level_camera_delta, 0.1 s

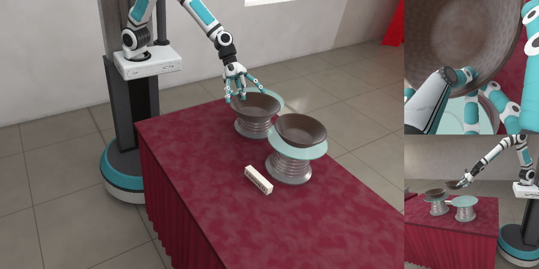R 201 684 1106, 35 71 -61, -35 71 61, 1, tips 0 -6 146, 89 -29 145, 6 8 146, -6 8 146, -89 -29 145. Base. Camera 945, 3 63 78, 100 -5 0

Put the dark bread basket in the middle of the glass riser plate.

R511501554500492500524t500530476i500500500m484478478r517476478l500500500 B500500500
